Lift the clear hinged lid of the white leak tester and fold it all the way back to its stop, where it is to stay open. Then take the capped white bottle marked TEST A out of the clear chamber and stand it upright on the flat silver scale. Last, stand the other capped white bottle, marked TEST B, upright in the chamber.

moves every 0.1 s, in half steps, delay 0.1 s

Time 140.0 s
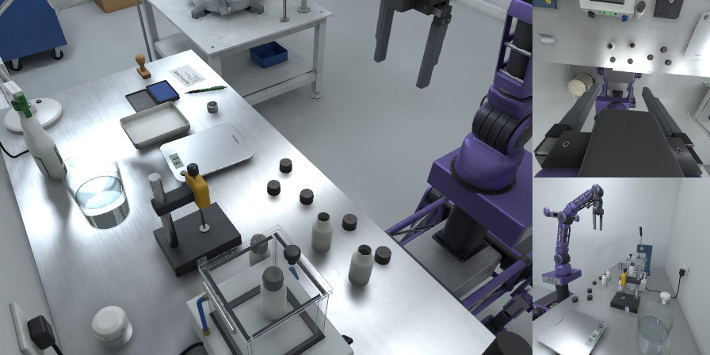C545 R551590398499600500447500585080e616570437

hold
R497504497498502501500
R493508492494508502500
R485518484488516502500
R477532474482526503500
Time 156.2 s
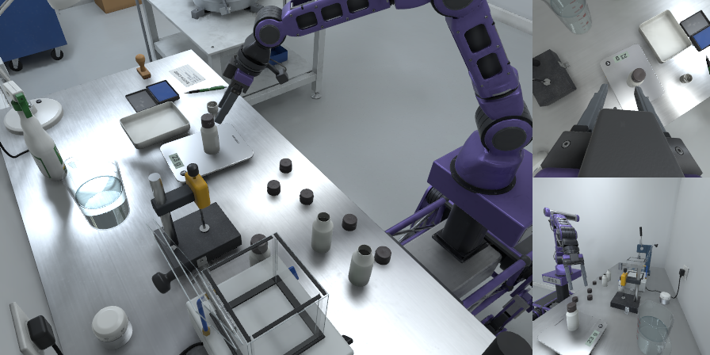C545 R471655462449586502504501600049e587581456

R541500382500470500500
R541502382500470500500
R541504384498470501500
R543506381498470501500
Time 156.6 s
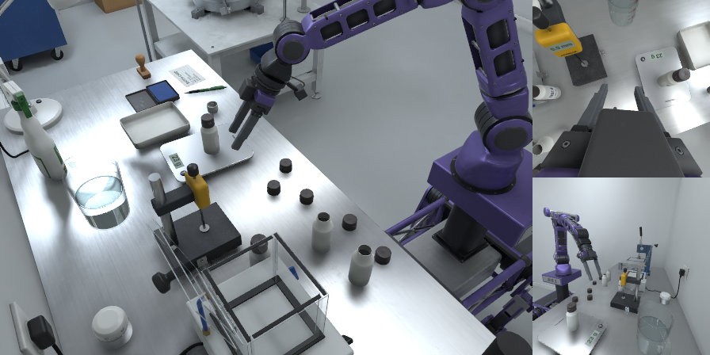C545 R480655436450586490482500598049e595576451

R543508383499470503500
R543512383500470500500
R543512383500470500500
R542514386498472501500
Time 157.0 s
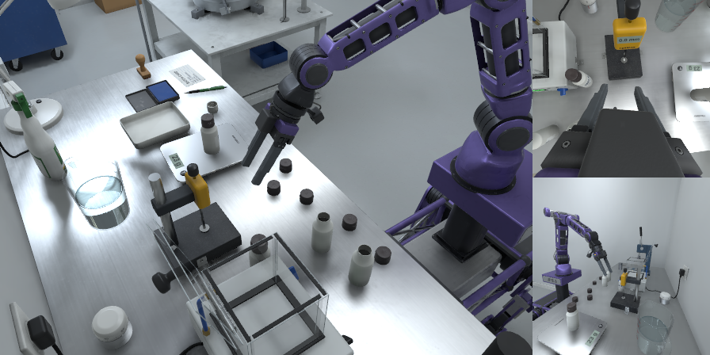C545 R490657410453586479460500592049e599574447

R540516397498474501500
R532514411498478501500
R523510438500484500500
R516506462500490500500
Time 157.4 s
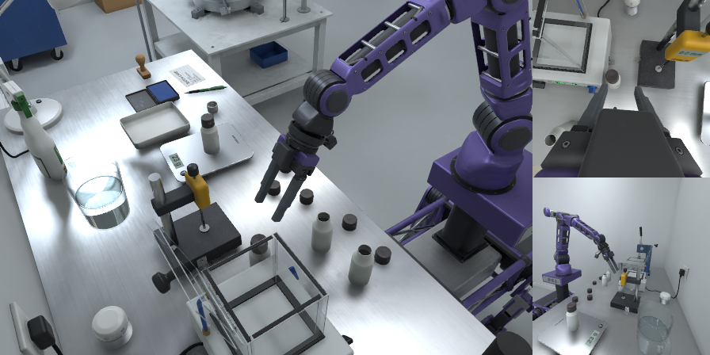C545 R498660389457585470444501583049e599574444

R506502483498494501500
hold
R500500500500500500500
hold
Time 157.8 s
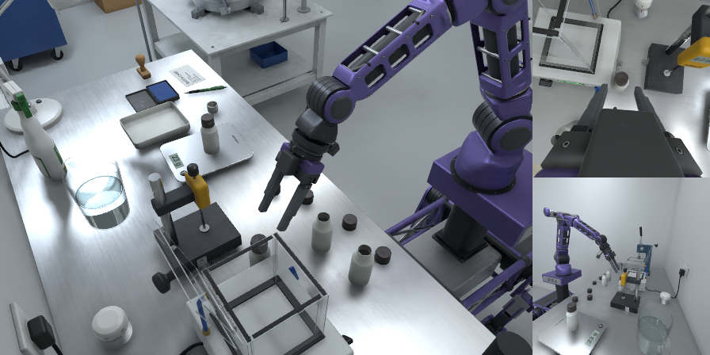C545 R499661385458585468441501581049e599575443

hold
R496508500
R490518495
R482536487
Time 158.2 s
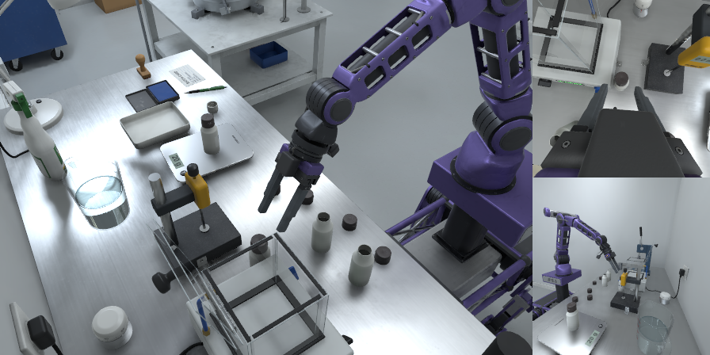C545 R499662385457585469441500581049e598575443

R477548485
R477544485
R482534487
R488526490
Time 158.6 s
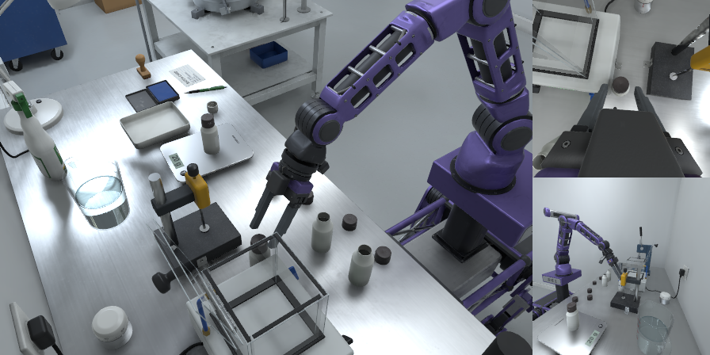C545 R494671382458585469441501581049e591579441

R492520495
R495510498
hold
hold
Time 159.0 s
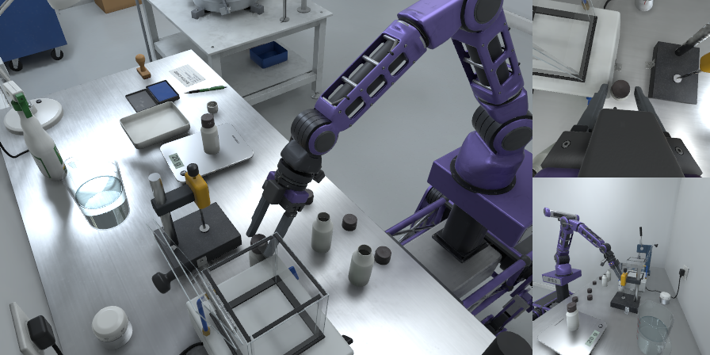C545 R492675381458585469441500581049e587581439

R500498500500500500480
hold
hold
hold
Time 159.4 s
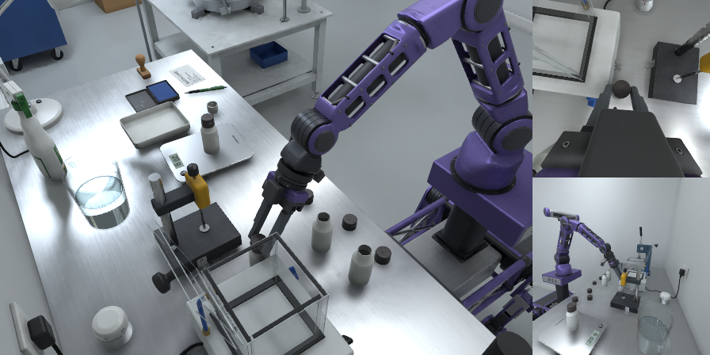C545 R492675381458585469441500581034e587581439

hold
R500500500500500500494
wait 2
R500486500
R498464501
R497432503
R496406506e525484516
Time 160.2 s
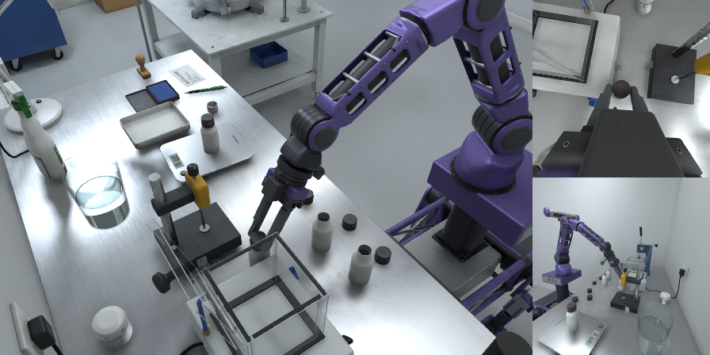C545 R492671381457585469441500581033e589580439

R494386507
R494376507
R496370495
R498372484
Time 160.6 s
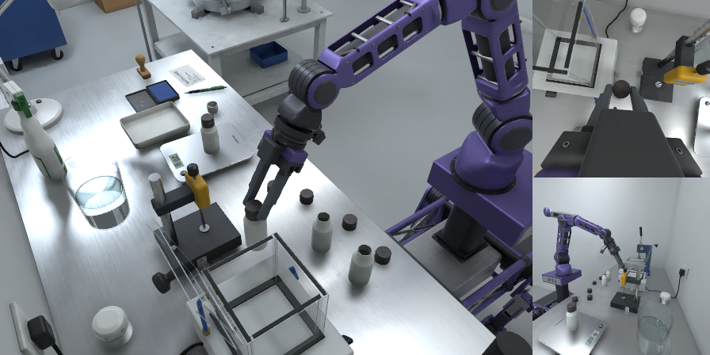C545 R491647382457585469441500581033e595577442

R503380463500502500500
R508388443500504500500
R510406419500504500500
R511428400500504500500
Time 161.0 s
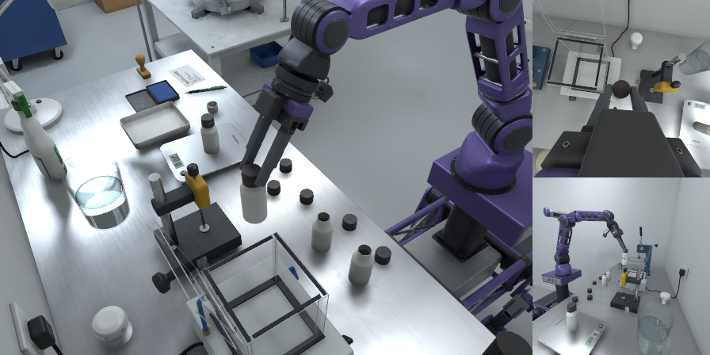C545 R492620375457585469442501582033e595577438

R512458384501506502500
R511488382501506502500
R509538400498504501500
R505586430498502501500
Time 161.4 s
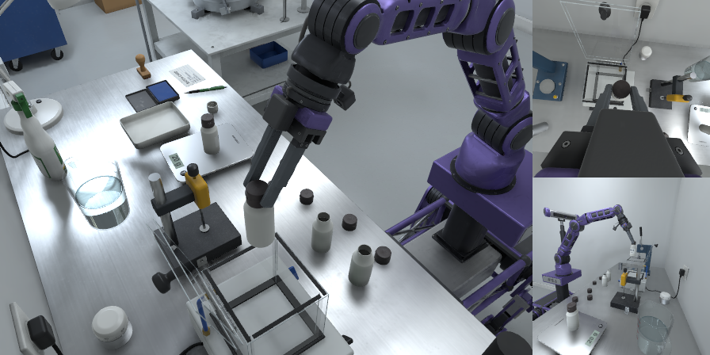C545 R496610351456585472446500584033e587585422

R505614462
R504624483
R502612495
R501596497
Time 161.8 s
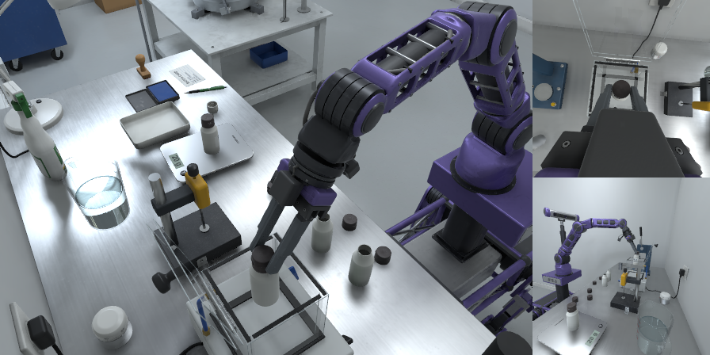C545 R496633340455585472447500585033e588586419

R501576497
R502556499
R503538501
R501526502
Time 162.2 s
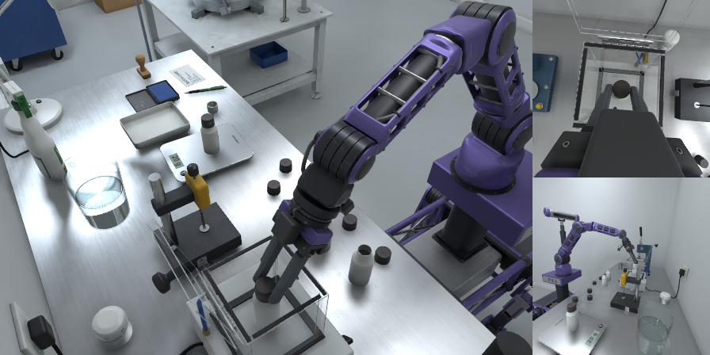C545 R496650340455585471446500584033e587586419

R500512500
hold
hold
R500504500500500500519
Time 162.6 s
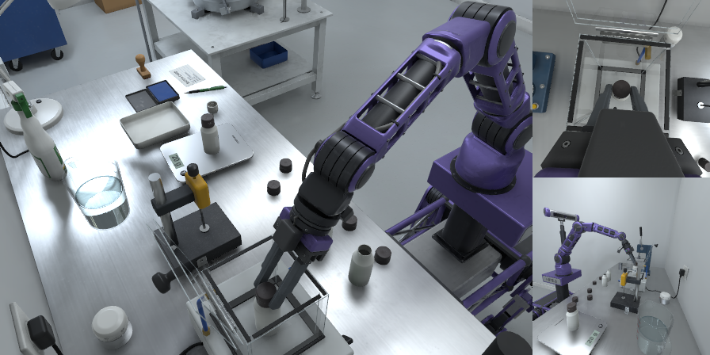C545 R497653340455585471446500584033e587586419

hold
hold
hold
R503490503
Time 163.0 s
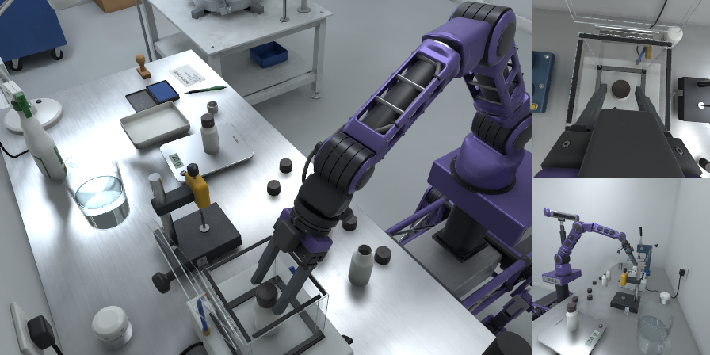C545 R497654340455585471446500584052e587587419

R511478507
R523456515e519480521
R536434523e530470529
R543414529
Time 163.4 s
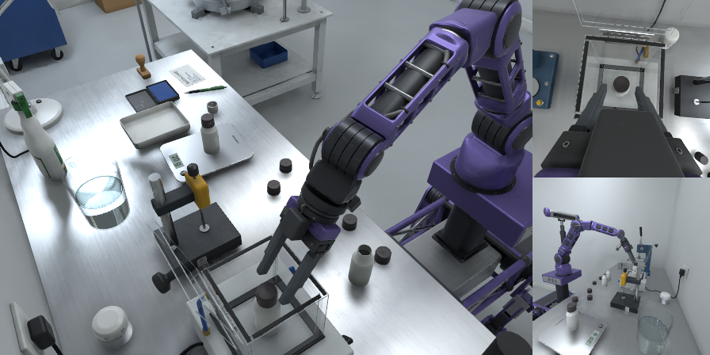C545 R500647342455585471446500584052e589584421

R547408529
R543416529
R537430524
R525454514
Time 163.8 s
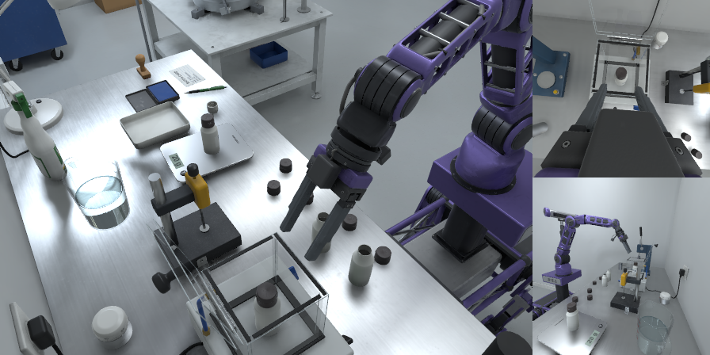C545 R509630348455584471447500584052e600577428

R510480505
hold
R500502500
hold
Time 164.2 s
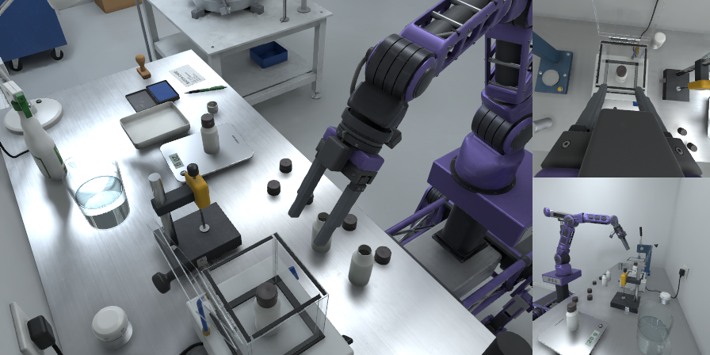C545 R512624350455585471446500584052e603575430

hold
hold
hold
hold
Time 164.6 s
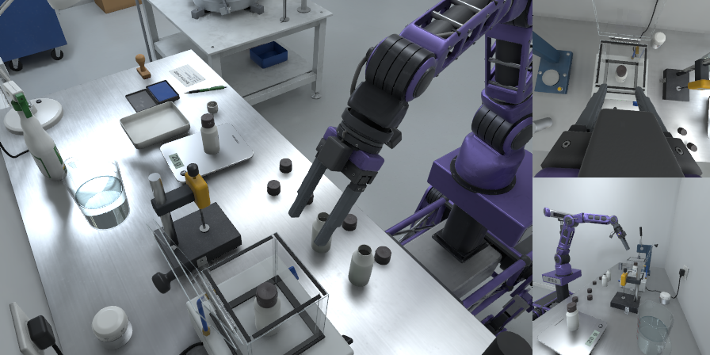C545 R512624350455585471446500584052e603575430

hold
hold
hold
hold
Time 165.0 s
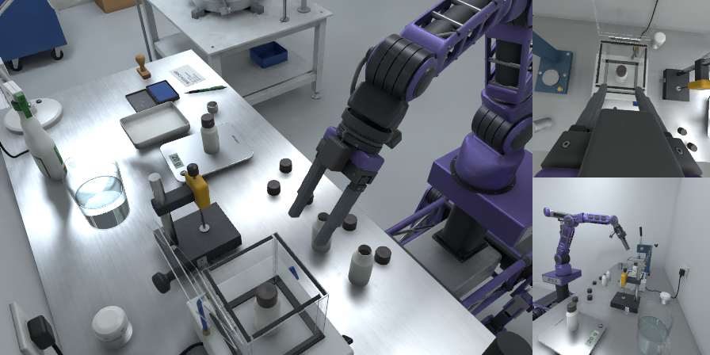C545 R512624350455585471446500584052e603575430

done
